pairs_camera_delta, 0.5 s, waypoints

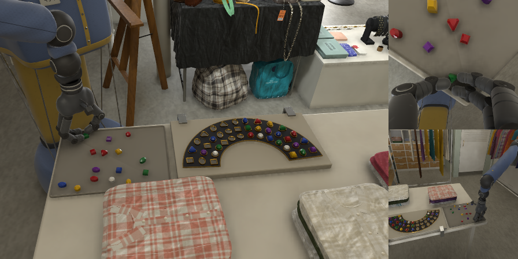R -354 17 1072, -4 75 66, -74 43 -52, 6, tips 0 -17 159, 15 16 160, -15 8 160. Base. Camera 725, 3 -75 -66

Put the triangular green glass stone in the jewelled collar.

position x=+18 y=-24 z=-21 rotation rx=+0.0 ry=+2.1 rz=+1.9 grip=-6 thumb thumb_x=+0 thumb_y=+4 thumb_z=-2 index index_x=+0 index_y=-4 index_z=-2 middle middle_x=+0 middle_y=-2 middle_z=-1 | base forward=+0 left=+0 turn_left=+0.0
